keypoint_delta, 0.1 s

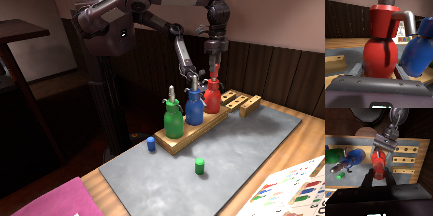R 204 302 784, 0 100 0, 68 0 73, 32. L 204 483 780, 33 23 -92, -94 -1 -34, 78. Base. Camera 585, -4 53 85, 100 8 0

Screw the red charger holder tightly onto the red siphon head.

R500500501491499491509499507 L499500501516500504487499494 B500500500
